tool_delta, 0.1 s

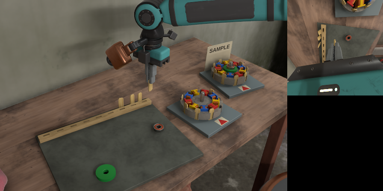R 24 546 879, 0 100 0, 77 0 -64, 3. Camera 710, 0 57 82, 100 0 0

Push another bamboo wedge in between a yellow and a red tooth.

R548557503500500496497
